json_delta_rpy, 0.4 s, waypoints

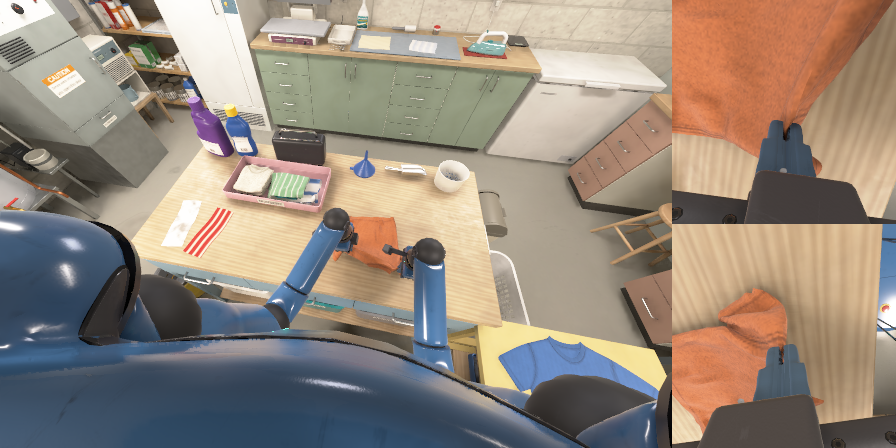R 419 -152 103, 15 7 -99, -99 0 -15, 2. L 469 47 95, 14 -18 -97, -99 0 -15, 4. Base. Camera 98 15 852, 52 11 -85, 21 -98 0

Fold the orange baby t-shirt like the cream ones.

{"right": {"position": {"x": 11.5, "y": -3.5, "z": 19.0}, "rotation": {"roll": 0.2, "pitch": -0.8, "yaw": 0.0}, "grip": 0.04}, "left": {"position": {"x": 4.4, "y": -5.2, "z": 6.9}, "rotation": {"roll": -0.2, "pitch": -1.7, "yaw": 0.0}, "grip": 0.00}, "base": {"forward": 0.0, "left": -0.5, "turn_left": 0.0}}
